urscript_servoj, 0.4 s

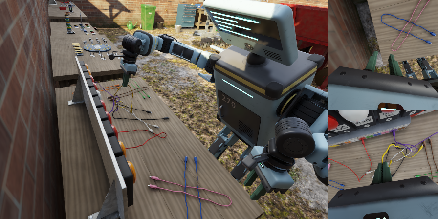R joints 129 63 -93 98 -89 90 -145, 537 -383 251, 20 -1 -98, 0 -100 1, 3. L joints 134 73 -96 129 -81 92 -150, 388 321 228, 8 -3 -100, -43 -90 -1, 32. Torso joints 426. Base. Camera 786 432 686, -44 -70 -57, -88 47 9
servoj([2.2595, 1.0957, -1.6281, 1.7119, -1.5541, 1.5628, -2.5279]) # right
rq_move(249) # right
servoj([2.3353, 1.2814, -1.6788, 2.2491, -1.4114, 1.6092, -2.6158]) # left
rq_move(181) # left
set_torso([0.426])
set_base([0.000, 0.000, 0.0000])

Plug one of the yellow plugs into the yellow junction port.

servoj([2.3240, 1.0633, -1.6322, 1.6973, -1.5151, 1.6123, -2.5017]) # right
rq_move(255) # right
servoj([2.3330, 1.2809, -1.6805, 2.2491, -1.4131, 1.6071, -2.6154]) # left
